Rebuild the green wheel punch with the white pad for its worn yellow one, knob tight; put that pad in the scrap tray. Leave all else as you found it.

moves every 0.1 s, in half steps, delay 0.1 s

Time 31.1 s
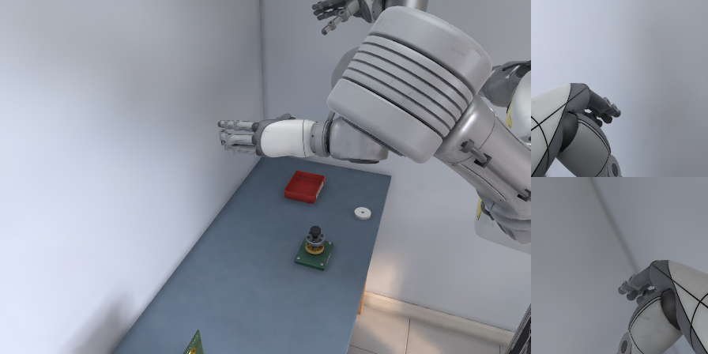C534 R535564540408540500492482598104t509490633i525612635m507613635r489613631e621613560 L492587432453524585588504547104t509510633i525388635m507387635r489387631e529530333

hold
hold
hold
hold
hold
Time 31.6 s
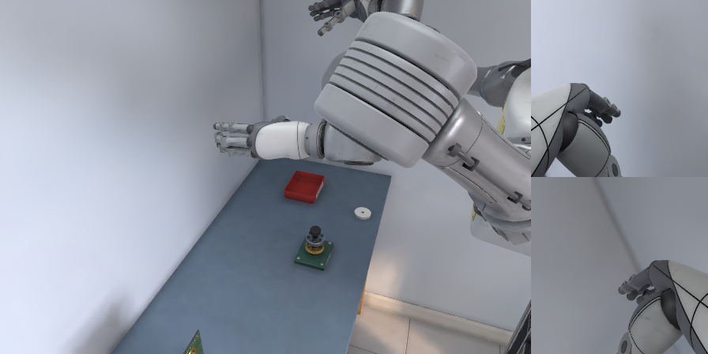C534 R533564540408540500492482598104t509490633i525612635m507613635r489613631e621613560 L490587431453524585588504547104t509510633i525388635m507387635r489387631e529530333

Ri498500500m499486499r500495501
Ri495500500m498458489r499471498
Ri493500500m499440463r499437474
Ri494500499m501452449r501439447
Rm502478459r505466447
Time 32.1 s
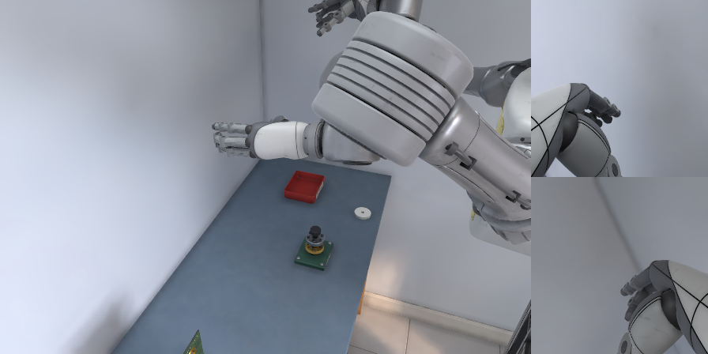C534 R532564540409541500491482598079t509490633i519612635m505558611r483562618e621613560 L490588432453525585588504547104t509510633i525388635m507387635r489387631e529530333

Rm501495480r502493469
Rr499498491
Rr500499495
R502500499m500500499r500500496
R497510492500500497500
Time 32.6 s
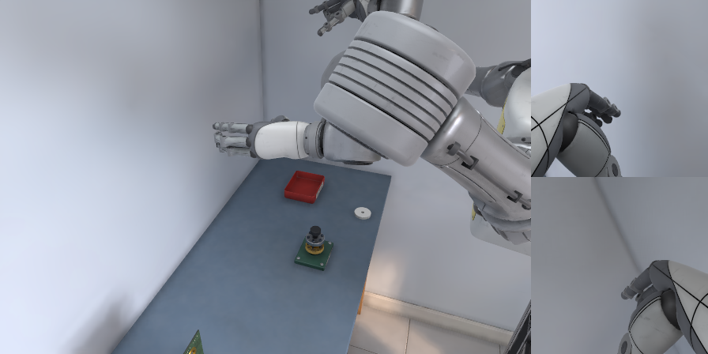C534 R533564540409541500492482598071t509490633i517608636m506547581r489543573e621613560 L490588432453525585588504547104t509510633i525388635m507387635r489387631e529530333

R485534484501498492500
R469564471500496484500e488514491
R457596458501494479500e489518489
R450624443503492472500e482524484
R450650430506490465500e474532477
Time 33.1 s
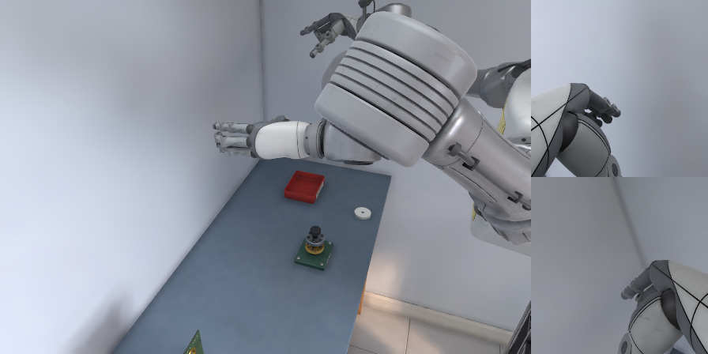C534 R525580534414551498487482597071t509490633i517608636m507547580r489544571e619616559 L490588432453524585588504547104t509510633i525388635m507387635r489387631e529530333

R457672416508490461500e472536474
R472686405509488460500e473538473
R489692399512484460500e477540470
R508698400514482459500e478540469
R526692403515482460500e481538469
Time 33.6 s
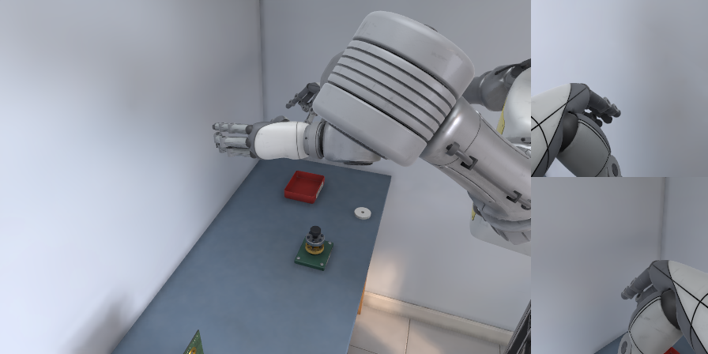C534 R518628511436577496470481594071t509490633i517608636m507547580r489544571e612625552 L490588432453525585588504547104t509510633i525388635m507387635r489387631e529530333

R542682408516482462500e482536471
R554664417515480468500e485532471
R561642429515482470500e489528476
R560618443513484475500e491524479
R552592456511486481500e492516483
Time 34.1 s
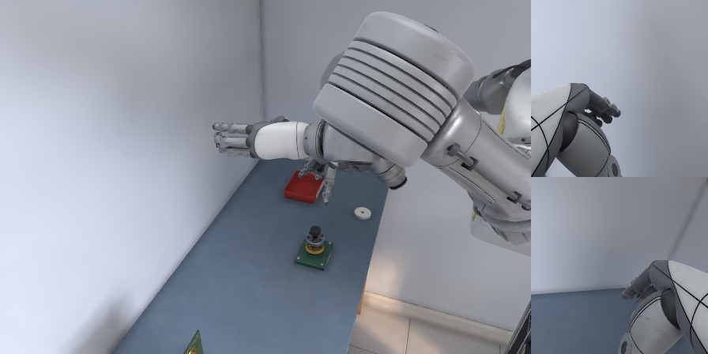C534 R531671490461592501451479584071t509490633i517608636m507547580r489544571e607635544 L490588432453524585588504547104t509510633i525388635m507387635r489387631e529530333

R542566470507488487500e495510491
R529538482505492491500e496504495
R515514493
hold
hold
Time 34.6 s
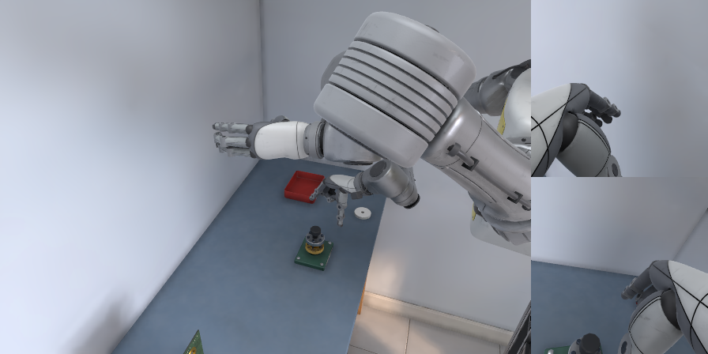C534 R538684484469595504443478579071t509490633i517608636m507547580r489544571e606638541 L490588432453524585588504547104t509510633i525388635m507387635r489387631e529530333

hold
hold
hold
R504496502
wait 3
R497508500498504494500t501505501i499500500
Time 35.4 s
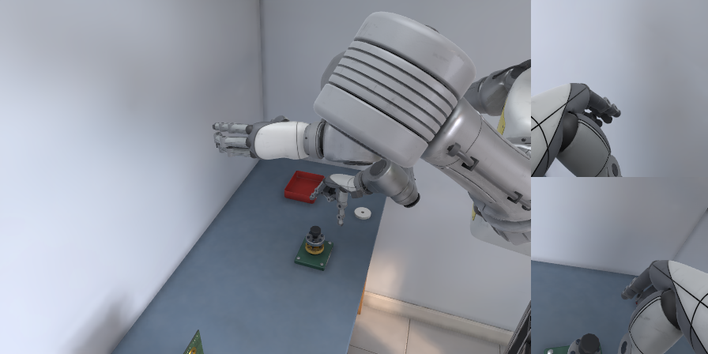C534 R538683484469595503443479580071t509490633i517608636m507547580r489544571e606638541 L490588432453524585588504547104t509510633i525388635m507387635r489387631e529530333

R490518500497506487500t501508501i499497500
R482528499496510478500t502510501i500494500
R479532499496512472500t502510500i500491500
R479536499495512471500t501510500i500491500
R479534499493512472500t502509500i500491500e471502472
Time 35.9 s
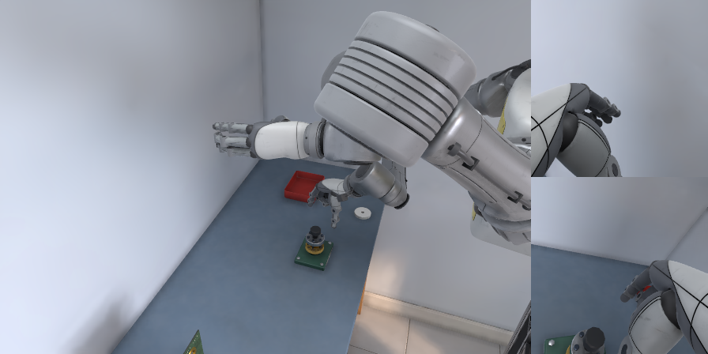C534 R535689484483599503446489584057t510501634i516601636m507547580r489544571e603639537 L490588432453525585588504547104t509510633i525388635m507387635r489387631e529530333

R486530501496510478500t502509500i500491500e476500479
R493526501497508487500t502510500i500491500
R497526500t502509500i500491500
R500528500499502498500t500504500i500497500
R503528500t501518497i502482497m500500497r500500497
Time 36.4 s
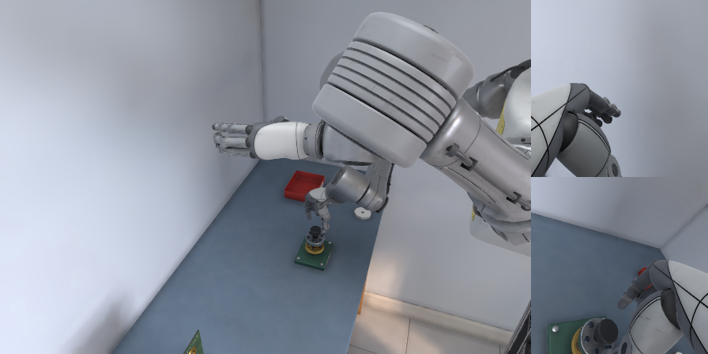C534 R532697484500600500452500588035t513516634i516586636m507547580r489544571e598641532 L490588431453525585588504547104t509510633i525388635m507387635r489387631e529530333

R503526500t500498500i500498500m500500501r500499500
R503516500501500502500t500499500i500501500m500500501r500500501
R503506500
hold
hold
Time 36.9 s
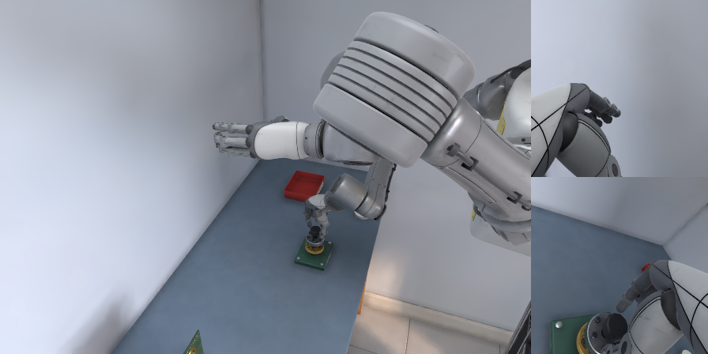C534 R532703484500600500452500588029t513519634i517582636m507547580r489543571e599644530 L490588432453524585588504547104t509510633i525388635m507387635r489387631e529530333

Rt500501500i499498500
Rt501505500i500494500
hold
Ri500494500
Rt501503500i500494500
Rt501503500i500494499
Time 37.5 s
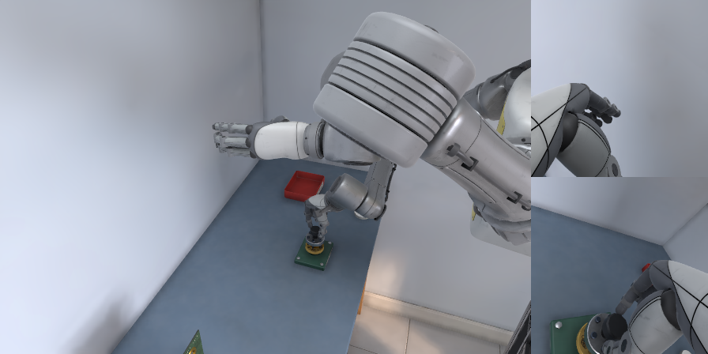C534 R532703484500600500452500588021t514524634i517576636m507547580r489544572e599644530 L490588431453524585588504547104t509510633i525388635m507387635r489387631e529530333

Rt501503500i500494499
Rt501503500i500499499
Rt501504500
Rt501513497i502486496m500500498r500500498
Rt502528491i504470490m500500496r500500497
Rt505539484i507460482r500500497
R503498500500498500500t504538484m500500497r500500497
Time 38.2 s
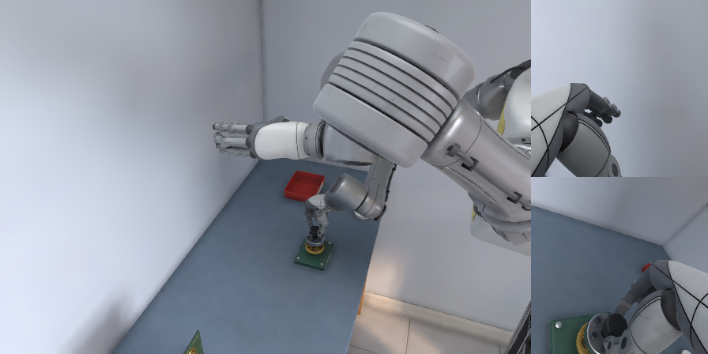C534 R532703484500600500452500588015t515528634i516572635m507547578r489544569e599644530 L490588431453524585588504547104t509510633i525388635m507387635r489387631e529530333

R504498499500486500500t504539483i507461481m500500497r500500497
R506498501500466500500t504539483m500500497r500500497e506472531
R504500502500432500500t504538483m500500497r500500497
R502500503500402500500t504537484i507459481m500500497r500501497e525424577
R504498502497386500500t504538484m500500497r500501497
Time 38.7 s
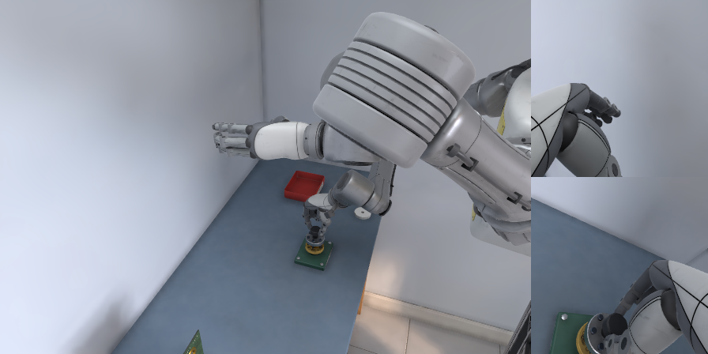C534 R532703484500600501426500567014t515530633i517572635m507547573r489544565e601638536 L490588431453524585588504547104t509510633i525388635m507387635r489387631e529530333

R504498502497384500500t504538484i507460481m500500497r500501497e532410574
R504500502497382500500t504538484m500500497
R504500502497382500500t504538484m500501498r500501498e505400545
R504498502497382500500t504538483m500501498
R503500500497382500500t504538484m500501499r500502499
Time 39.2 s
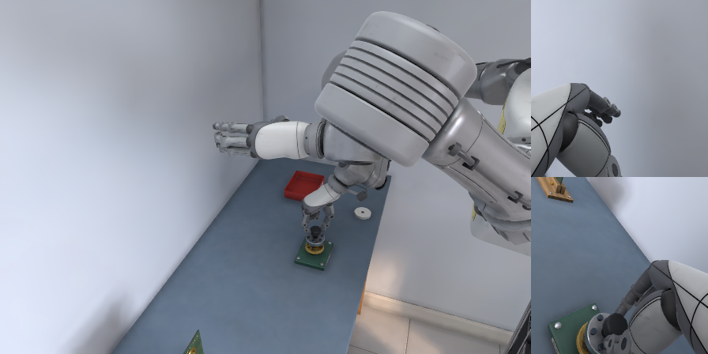C534 R532703484500600501404500472014t515530634i516572635m507548569r489545561e606616553 L490588432453524585588504547104t509510633i525388635m507387635r489387631e529530333

R503500500497382500500t504538484
R501500502500384500500t504538484
R501498502500384500500t504538484e379408407
R500498500502382499500t504538483
R500498500500382497500t504538483e416494406 Le498498504
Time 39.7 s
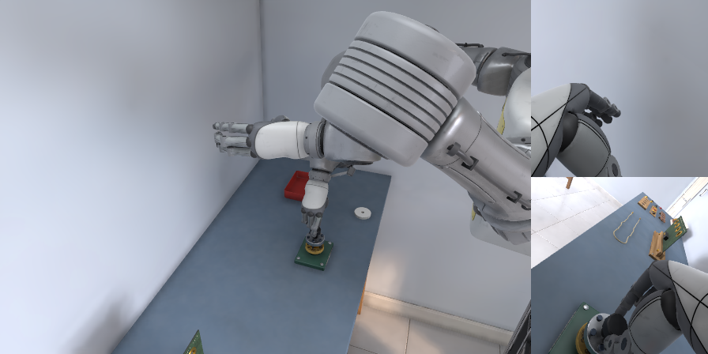C534 R533703484498600500475499403015t515529634i516572635m507548568r489547560e586588543 L490588432453525585588504548104t509510633i525388635m507387635r489387631e529530333

R500498500500382497500t503539483e443540428
R501498502502382499500t503539483e457564439
R501498502502384499500t503539483e465570439
R500498500503384500500t503539483e465560433
R502498499503384500500t503539483e463548427
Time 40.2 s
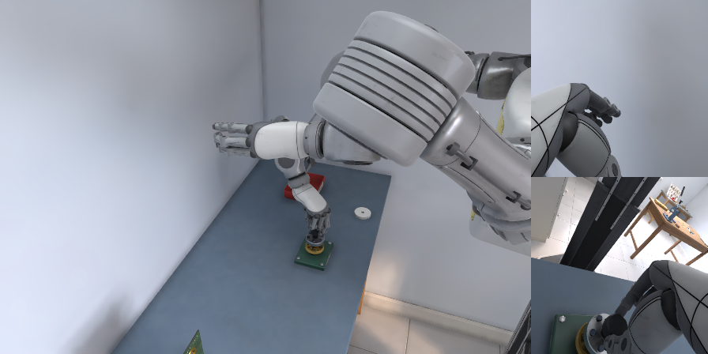C534 R533703484499600499570499429015t515529633i516572635m507548568r489547560e572595526 L490588432453525585588504547104t509510633i525388635m507387635r489387631e529530333

R502498499504384499500t503539484e465538426
R502498499504384499500t503539483e470524432
R502498499503382500500t503539483
R502498499500382500500t503539483e474482444
R502498499502382499500t503539483e479474453
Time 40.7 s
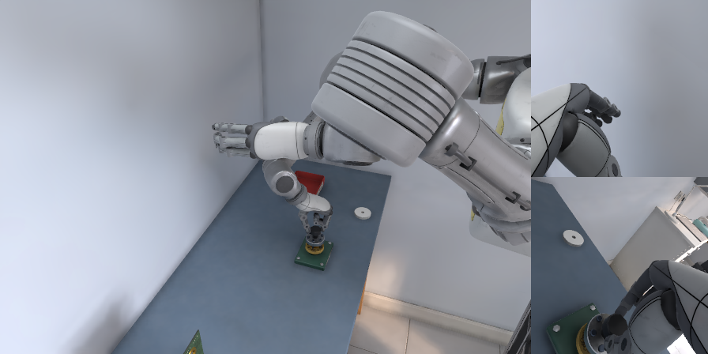C534 R532703485500600500597500523015t515529634i516571635m507548568r489547560e564600510 L490588431453524585588504547104t509510633i525388635m507387635r489387631e529530333

R502498499503384500500t503539483
R503498498501398502500t503539483e492476486
R503498498500416500500t503539483
R504498499500450500500t503539483
Rt503539483
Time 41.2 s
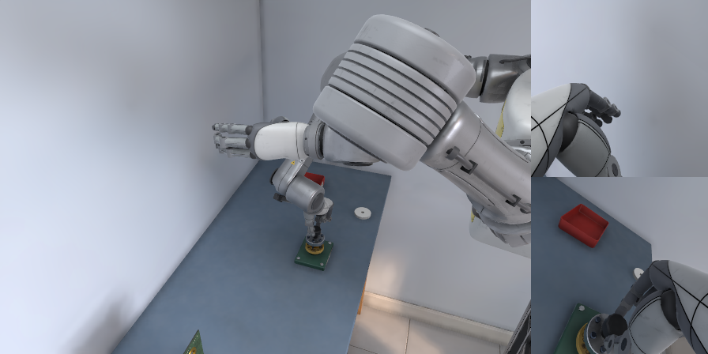C534 R532703484500600500545500589015t515529634i516571635m507548568r489547560e561593504 L490588431453524585588504547104t509510633i525388635m507387635r489387631e530530333

Rt503539483
R504498499500500500500t502539483
R504498499500502500500t501530489i505469488
R504500499500516500500t500511497i502489497
R503500500498536501500t500499500i497500500
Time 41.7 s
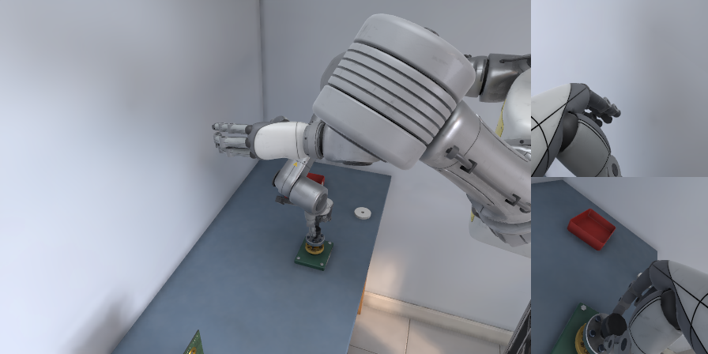C534 R533703484501600500543499590015t515528634i523571635m507548568r489547560e561592504 L490588431453524585588504547104t509510633i525388635m507387635r489387631e530530333

R498500501498566501500i492502500
R502500499498592501500i499501500
R503500500500606500500t500500499i499501500
R504500499500610500500t500498499i499502499
R504498499498608501500t499494500i498506499m500499504r500499503
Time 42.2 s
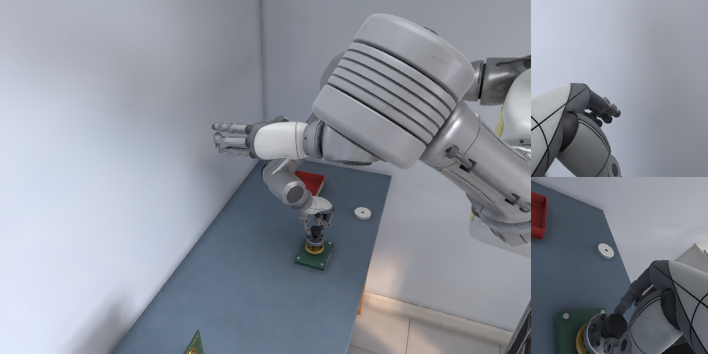C534 R532703484501600500591499541019t515526633i517574636m507548568r489547560e563601508 L489588432453525585588504547104t509510633i525388635m507387635r489387631e530530333

R504498499498608501500t499495501i499507500m500499507r500497507
R502500503498608501500t499498501i500504500m500498508r500497507
R502500503498608501500i501500501m500500507r500498507
R504498502500608503500m500500505
R506498501498608501500i500499500r500500503
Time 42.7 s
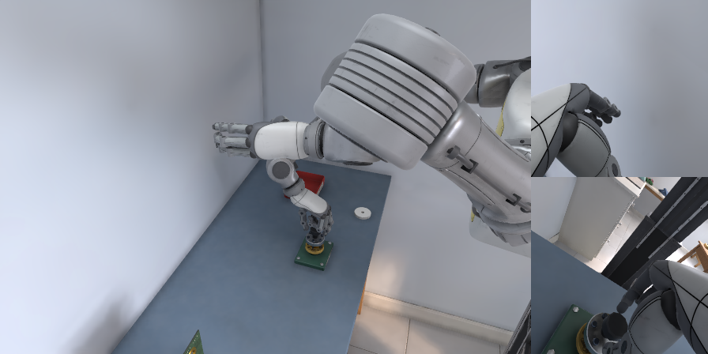C534 R532703484500600501586500449025t514522634i516580635m507547577r489544569e573610522 L490588432453524585588504547104t509510633i525388635m507387635r489387631e530530333

R504498499498610501500m500500502
R503498500498610501500r500500501e574500579
R503498500500608503500
R503498500500608503500
R503498498498610504500
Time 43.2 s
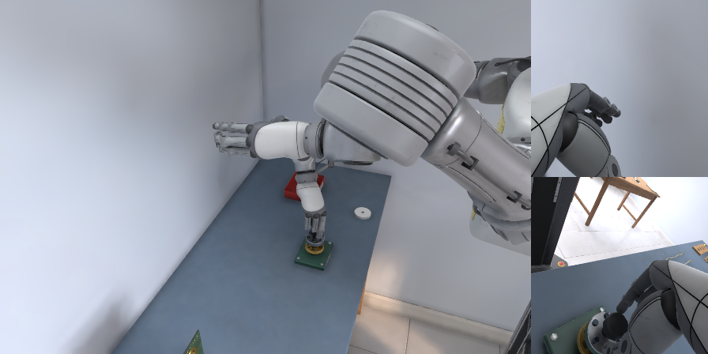C534 R532703484501600501507501400025t514522634i516580635m507547580r489544571e589610542 L490588432453524585588504547104t509510633i525388635m507387635r489387631e529530333

R503498498498610504500
R502496496498608504500
R503496490497608502500
R501494489497608502500e393362419 Le498498504
R498492497500608503500e408404415
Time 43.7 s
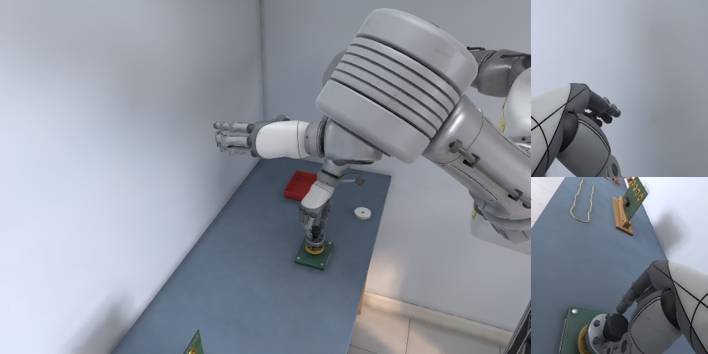C534 R533703483501600499422500437025t514522634i516580635m507547580r489544571e591594547 L490587432453525585588504547104t509510633i525388635m507387635r489387631e529530333

R499496508504610502500e452476449
R505500509506610501500t500501500e489542489
R511502507504608499500e513588510 Le497502502
R512502506504608499500e506596498
R508498504504608499500e486576473
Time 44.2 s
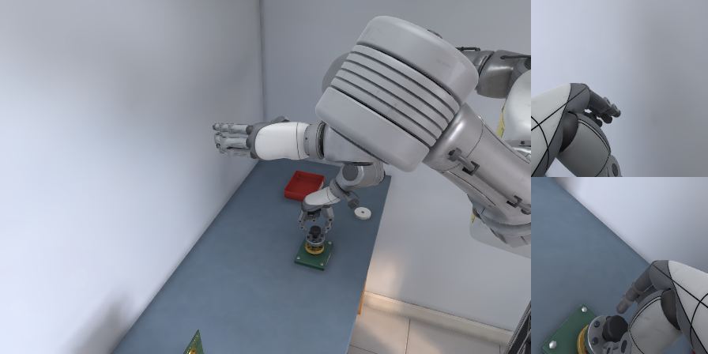C534 R532703484500600498404501528025t514522634i516580635m507547580r489544571e581591538 L490587432453524585588504547104t509510633i525388635m507387635r489387631e530531333

R505500496504606499500e473564455
R502498496504596499500
R503498495504582499500e477544457
R504498499503548500500
R504496499503518500500
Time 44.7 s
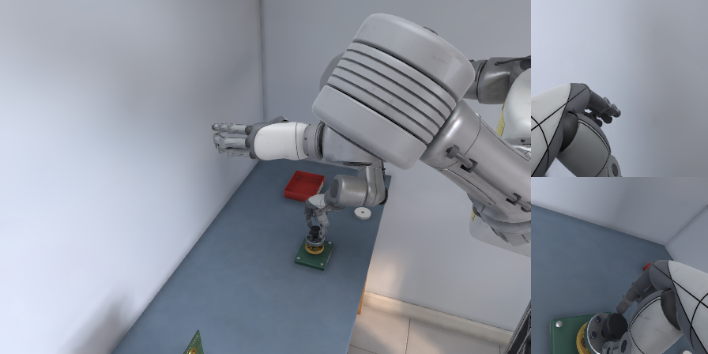C534 R532703484500600499456501590025t514522634i516580635m507547580r489544571e577606530 L489588431453524585588504547104t509510633i525388635m507387635r489387631e529530333

hold
hold
hold
hold
R502500499
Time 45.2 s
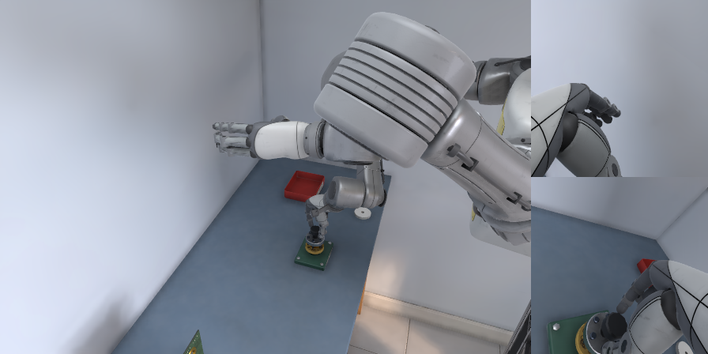C534 R532703484500600500459500591025t514522634i516580635m507547580r489544571e576607529 L490588432453524585588504547104t509510633i525388635m507387635r489387631e529530333

R502500499
hold
hold
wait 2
Rt500503500i500497500
Rt501505500i500495500
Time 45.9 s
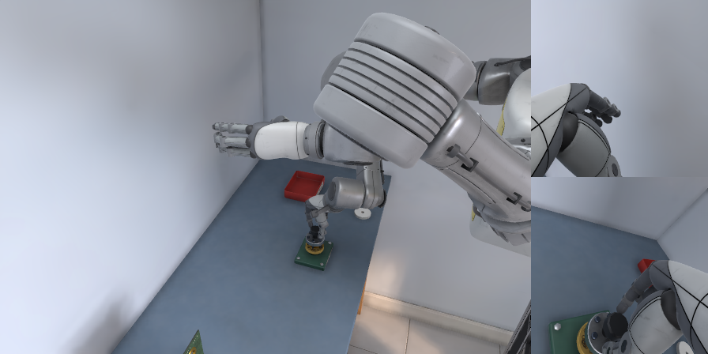C534 R532703484500600500459500591025t514522634i516580635m507547580r489544571e576608528 L490588431453524585588504547104t509510633i525388635m507387635r489387631e529530333

hold
Rt501504500i500495500
Rt501504500i500495500
Ri500501500
Rt500503499i500496499
Rt501511497i502487497m500500498r500500498
Rt502519494i503478494m500500496r500500497
Rt502521494i504477493r500500497
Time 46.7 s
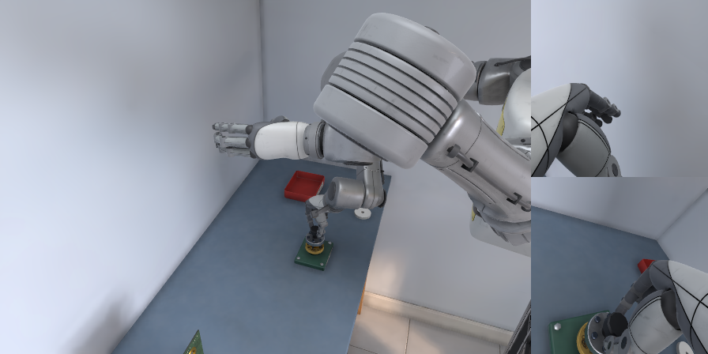C534 R532703484500600500459500591015t515529634i516574635m507547579r489544570e576608528 L490588431453524585588504547104t509510633i525388635m507387635r489387631e529530333

R503496500500486500500t502522494i503477493m500500497r500500497
R503496500500460500500t502522494m500500497r500500497
R502496499498430501500t502522494m500500497r500500497e516460533
R503496500498406501500t502522493m500500497r500501497
R503496500498392501500t502522493m500500497r500501497e531444549
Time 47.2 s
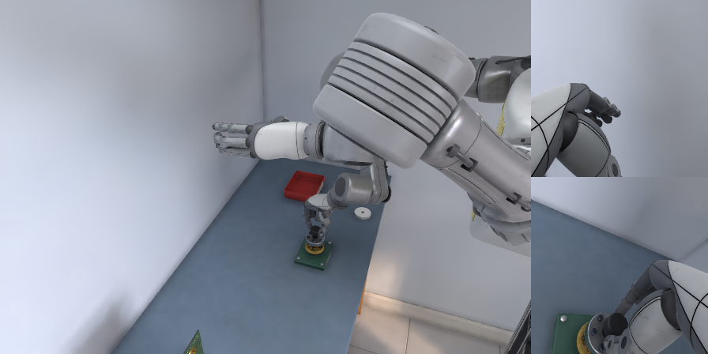C534 R532703484500600500430500572014t515529634i516573635m507547573r489544565e578604532 L490588431453524585588504547104t509510633i525388635m507387635r489387631e529530333

R503498500500388500500t502522493m500500497r500501497e550466560
R503496500500386500500t502522493m500500497r500501497
R503496500497386500500t502522493i504479493m500501497
R500496500497384500500t502522493r500501498
R502496499497384500500t502523493r500501499
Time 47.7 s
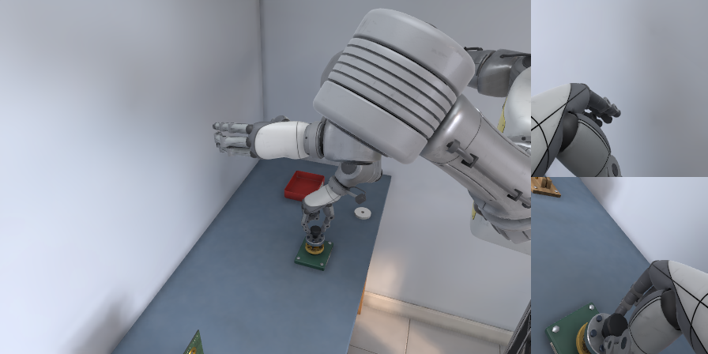C534 R532703484500600501402501481015t515528634i516572635m507548569r489545561e588594545 L490588432453525585588504547104t509510633i525388635m507387635r489387631e529530333

R502496499497386500500t502523493m500501499
R503496500497386500500t502523493
R503496500497386500500t502523493e493536491
R502496499499386498500t502523493
R500496500499386498500t502523493
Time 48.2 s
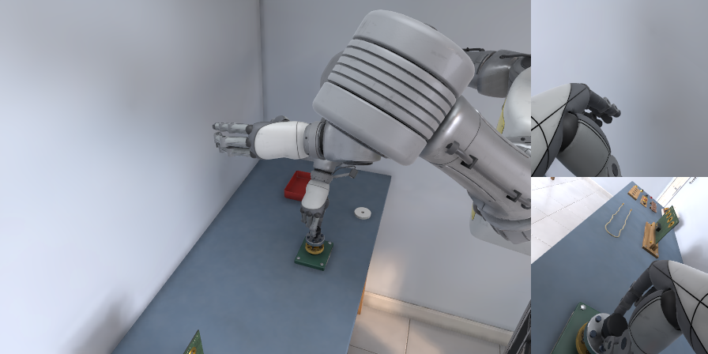C534 R533703484499600501465500406016t515529634i517572635m507549568r489546560e592595548 L490588432453525585588504547104t509510633i525388635m507387635r489387631e529530333

R500496500499388498500t502523493
R502496499499388498500t502523493
R500496497502386499500t502523493
R500496497502386499500t502523493
R500496497502386499500t502523493
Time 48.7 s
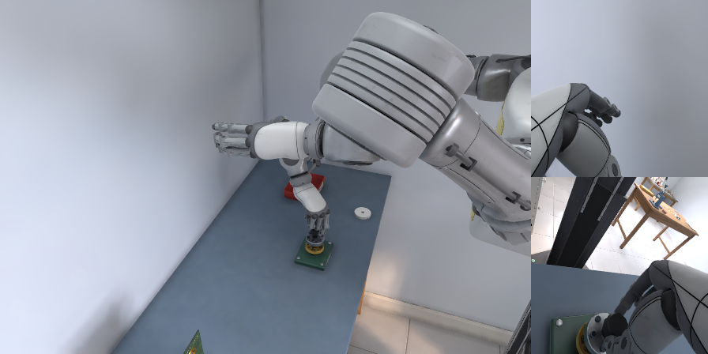C534 R532703484499600500560500420016t515529634i517572635m507549567r489546560e578601533 L490588432453525585588504547104t509510633i525388635m507387635r489387631e529530333

R500496497502386499500t502523493
R500496497502386499500t502523493e456510415
R500496497502386499500t502522493
R502496499502386499500t502523493
R503496498503386500500t502522493e476480450
